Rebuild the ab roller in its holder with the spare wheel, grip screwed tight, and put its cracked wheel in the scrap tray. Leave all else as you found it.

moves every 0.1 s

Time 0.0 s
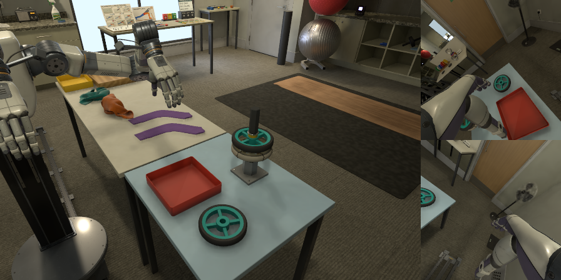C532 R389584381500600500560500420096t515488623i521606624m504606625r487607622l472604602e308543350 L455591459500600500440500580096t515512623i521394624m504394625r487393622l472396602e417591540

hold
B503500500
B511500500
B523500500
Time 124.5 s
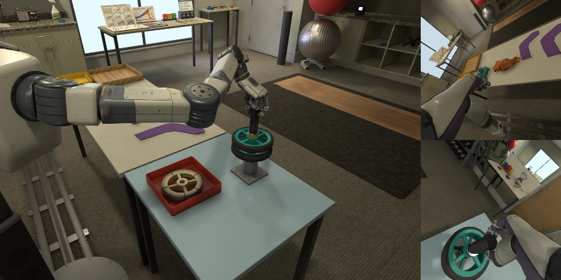C532 R539614479500600500587500451023t509526623i525565625m505564625r490543556l478542551e489576413 L279591542500600500460500408096t515512623i521394624m504394625r487393622l472396602e228591468

R501499501500512500500t512526491m500489495
R501499501500509500500t514525492m500490496
R501499501500508500500t515524493i497488497m500491496
R501499501500508501500t516524493
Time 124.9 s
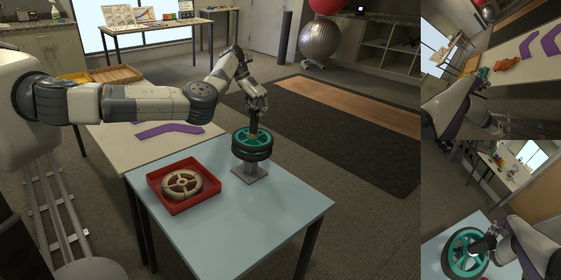C532 R539614479500600500580499441023t508526623i525565625m505564625r490543556l478542551e488577417 L279591542500600500460500408096t515512623i521394624m504394625r487393622l472396602e228591468

R501500501500510501500t517523493
R501500501500515500500t517522493i497489496m500492496
R501500502500519500500t517521494m500493497
R501500502501514500500
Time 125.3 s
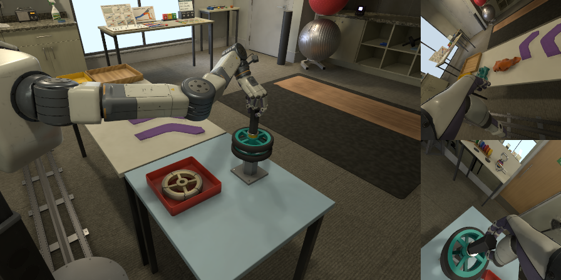C532 R539614479500600499569499427023t508526623i525565625m505563624r490543556l478542551e487576423 L279591542500600500460500408096t515512623i521394624m504394625r487393622l472396602e228591468

Rt518522493
Rt519523493i496487496
hold
Rt519524492i496486495m500492497
R500501501500500500500
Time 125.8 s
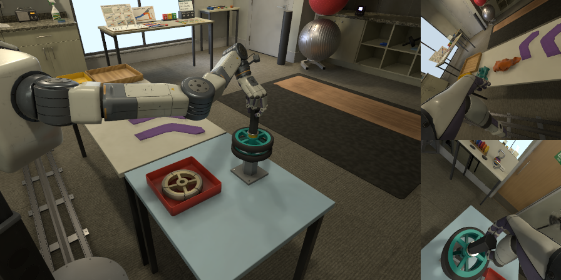C532 R539614479501600500565500424023t508527623i524566625m505563624r490543556l478542551e486576424 L279591542500600500460500408096t515512623i521394624m504394625r487393622l472396602e228591468

hold
hold
R501500501
R500500501500500500500
hold
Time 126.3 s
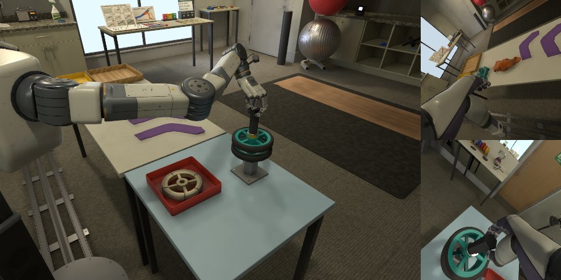C532 R539614479501600500566499425023t508527623i524566625m506563624r490543556l478542551e486577424 L279591542500600500460500408096t515512623i521394624m504394625r487393622l472396602e228591468

hold
hold
R502500501500502501500t514517496i497489497m500494498
R503499502500503501500t504505499i499497499m500498499
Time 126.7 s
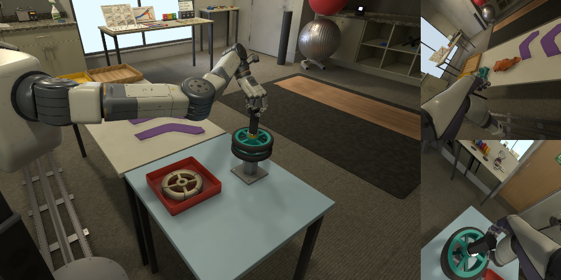C532 R539614479500600500566499425023t508526623i524566625m506563624r490543556l478542551e486577424 L279591542500600500460500408096t515512623i521394624m504394625r487393622l472396602e228591468

Rt500499500i500501500m500501500
Rt501497500i500504500m500504500
Rt502495500i500506500m500505500
Rt506484500i500516500m500518500r500499502l500499501
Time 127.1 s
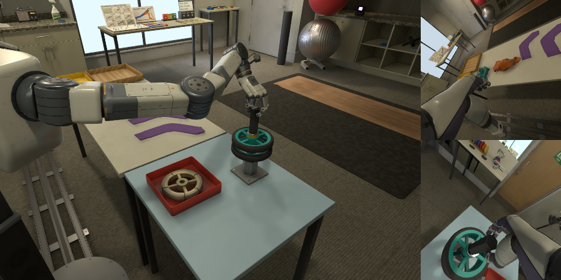C532 R539614480500600500565500424034t508521623i524571625m506568624r490543556l478542551e486576425 L279591542500600500460500408096t515512623i521394624m504394625r487393622l472396602e228591468

Rt508484500i500513500m500516501r500498506l500498505
R500499500t506491501i500508500m501511501r500499504l500498504
R500489500t503499501r500497504l501499506
R500478500r500498504e501486500
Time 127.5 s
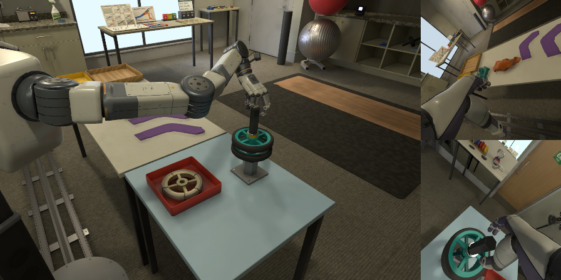C532 R539611480500600500565500424058t515510624i524582625m506583625r490540562l479539557e486575425 L279591542500600500460500408096t515512623i521394624m504394625r487393622l472396602e228591468

R502469497500498500500t500502500l501500504e503479495
R506467491500495501500l500500502e505477488
R513475482500490501500r500500502e508485478
R519486475500485500500r500501501e510493465
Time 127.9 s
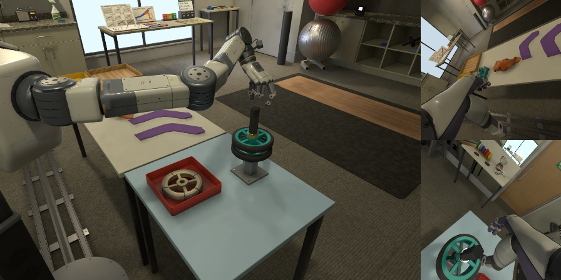C532 R543599475500600500572500431056t515511624i524582625m507583625r490539565l479539559e488567421 L279591542500600500460500408096t515512623i521394624m504394625r487393622l472396602e228591468

R522493471500482500500r500501501
R522494470500481500500r500501501
R522493470500481500500
R521493471500481500500
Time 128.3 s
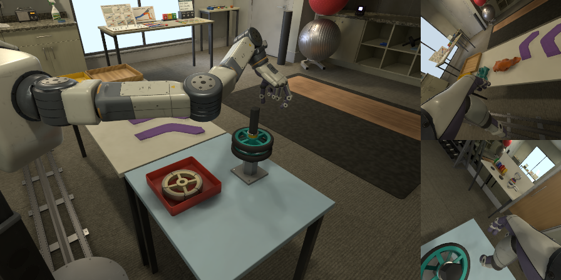C532 R552597463500600499588500453056t515511624i524582625m507583625r490540566l479539559e491567404 L279591542500600500460500408096t515512623i521394624m504394625r487393622l472396602e228591468

R520493472501482500500
R519494474501484500500
R515496480500488500500
R510498488500492500500
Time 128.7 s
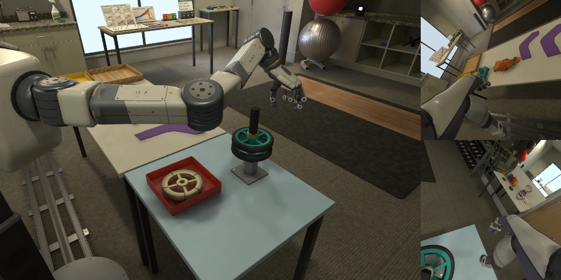C532 R559595454499600500596500471056t515511624i524582625m507583625r490540566l479539559e492566392 L279591542500600500460500408096t515512623i521394624m504394625r487393622l472396602e228591468

R505499495500496500500
hold
R500500499
R500500499
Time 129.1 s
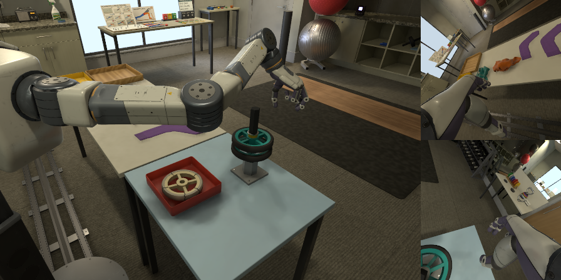C532 R560594452499600500597500474056t515511624i524582625m507583625r490540566l479539559e492566390 L279591542500600500460500408096t515512623i521394624m504394625r487393622l472396602e228591468

hold
hold
hold
hold
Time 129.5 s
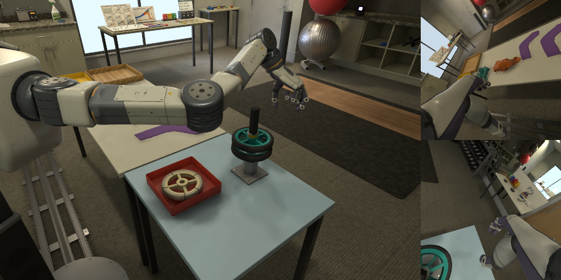C532 R560594452499600500597500474056t515511624i524582625m507583625r490540566l479539559e492566390 L279591542500600500460500408096t515512623i521394624m504394625r487393622l472396602e228591468

hold
hold
hold
hold
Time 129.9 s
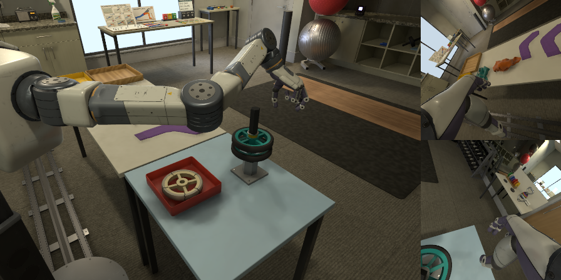C532 R560594452499600500597500474056t515511624i524582625m507583625r490540566l479539559e492566390 L279591542500600500460500408096t515512623i521394624m504394625r487393622l472396602e228591468

done
